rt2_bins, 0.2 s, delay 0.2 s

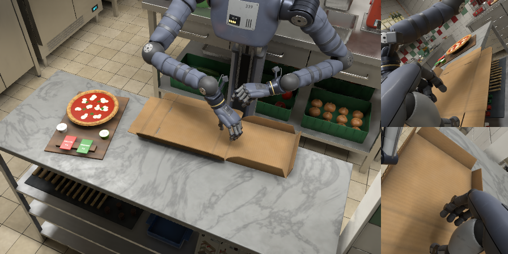R 458 87 48, 0 -5 -100, 16 99 -5, 46, tips 15 17 125, 21 78 126, 4 77 126, -12 77 122, -28 79 110. L 307 77 73, 25 -48 -84, -40 74 -54, 29, tips 15 -16 125, 15 -77 125, 6 -44 74, -10 -40 66, -21 -39 59. Base. Camera 1467 341 1149, -64 -26 -72, -39 92 1

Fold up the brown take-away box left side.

0 129 90 127 129 127 131 138 128 128 128 128 128 128 128 128 128 128 128 128 128 128 128 117 93 113 116 121 122 177 128 128 128 128 128 128 128 128 128 128 128 128 128 128 128 128 128 128
